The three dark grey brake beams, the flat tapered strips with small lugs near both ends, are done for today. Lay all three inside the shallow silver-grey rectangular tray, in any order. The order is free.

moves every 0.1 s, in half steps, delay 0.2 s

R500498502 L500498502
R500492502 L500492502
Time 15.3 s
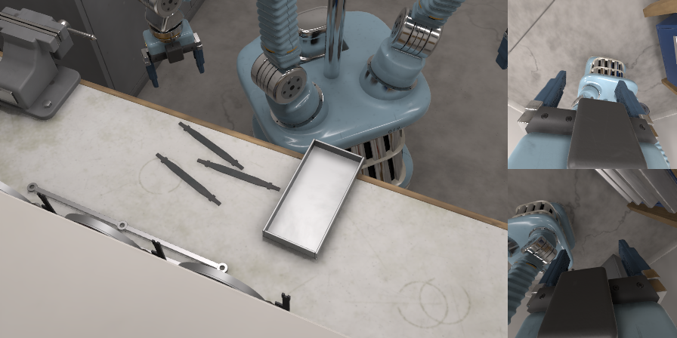C557 R444748471500600500406500465094e498716524 L627738466500600500406500465094e618720533

R500478502e500482500 L500480502e500482500
R498462502e500464500 L500462502e500464500
R498448502e500452500 L498446502e500452498
R500442502e498452498 L498440502e495452495
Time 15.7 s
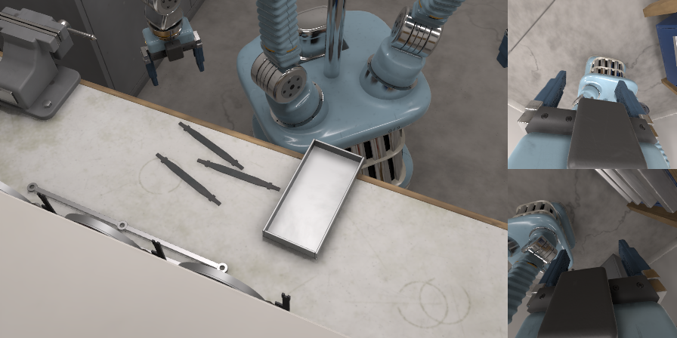C557 R444745471500600500406500465094e498713524 L627734466500600500406500465094e618717533

R500442500e498452498 L500442500e493452495
R500446502e498452498 L500446500e498452498
R500448502e500452500 L500450502e500452500
R500456502e502454502 L501456504e507454505
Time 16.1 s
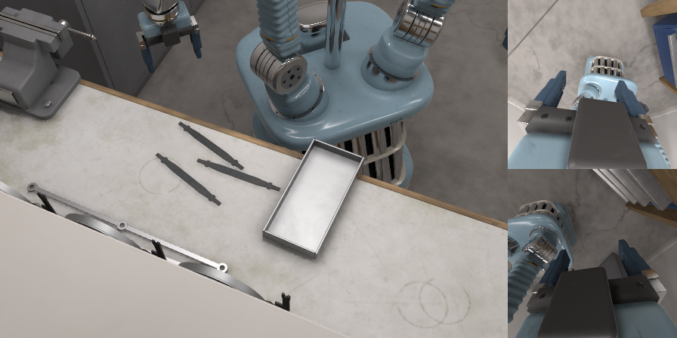C557 R444735471500600500406500465094e498705523 L627725466500600500406500465094e617710532

R500470502e505460503 L500470502e508460509
hold
hold
hold
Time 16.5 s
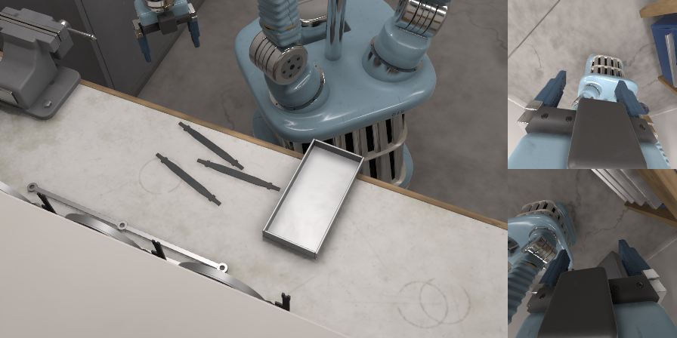C557 R444728471500600500406500465094e498696524 L627718466500600500406500465094e618701533

hold
hold
R503462493490492494460
R508430480483482489460
R521434446479476486460
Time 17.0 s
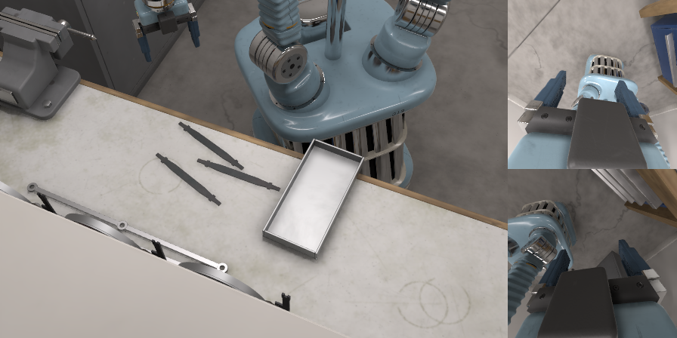C557 R444728471500600500406500465094e498695524 L627718466500600500406500465094e618700533

R536468410478476484500
R545490386478476484500
R546494382476476485460e461506459
R548494381476476485470e462508455
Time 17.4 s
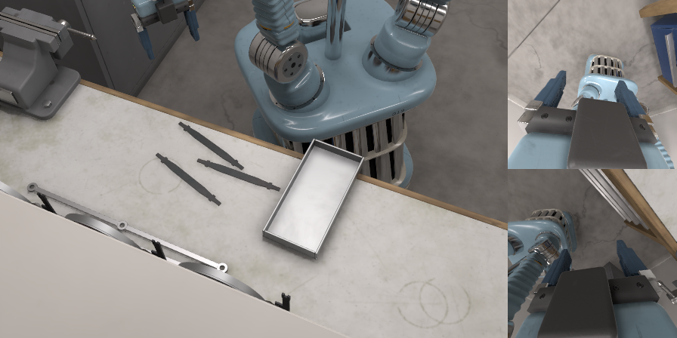C557 R449718458511599487413503451073e489696519 L627718466500600500406500465094e618700533

R548494381476476485500
R548494381476476485500
R547496384476478485500
R549498385478478484500
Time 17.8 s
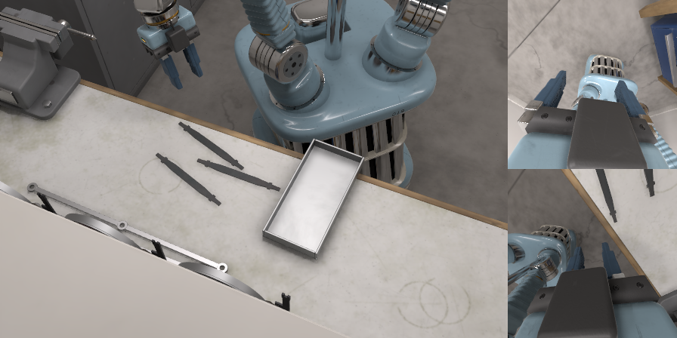C557 R458717435523594476422503437036e480698509 L627718466500600500406500465094e618700533

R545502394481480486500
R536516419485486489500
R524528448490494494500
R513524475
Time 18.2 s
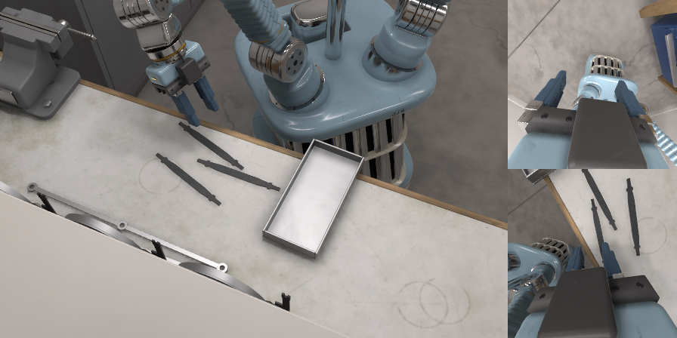C557 R467718413535588469432501426036e472702498 L627718466500600500406500465094e618700533

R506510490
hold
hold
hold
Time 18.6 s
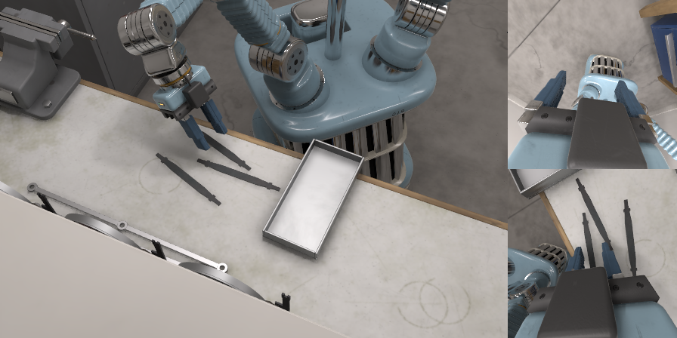C557 R469722408537587467433500426036e471702497 L627718466500600500406500465094e618700533

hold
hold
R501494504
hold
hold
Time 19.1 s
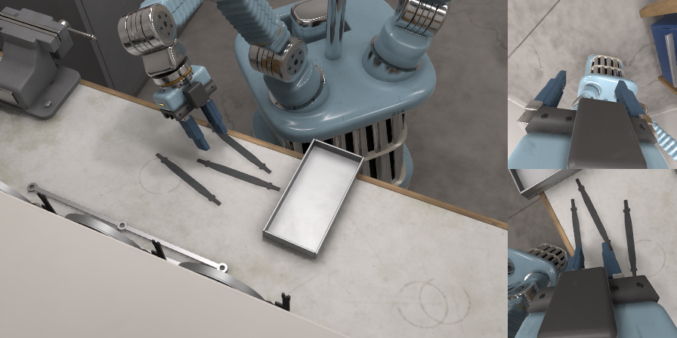C557 R469722408537587467433500426036e471702497 L627718466500600500406500465094e618700533

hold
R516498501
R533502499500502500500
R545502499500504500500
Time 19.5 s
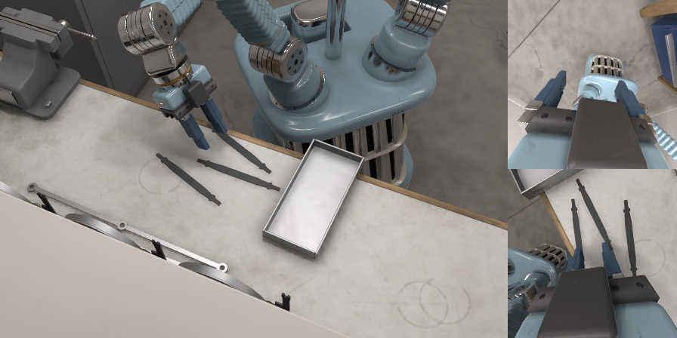C557 R470722408537587467433500426036e472702498 L627718466500600500406500465094e618700533

R543502499500506500500
R540500497
R536502498498504500500
R526500498
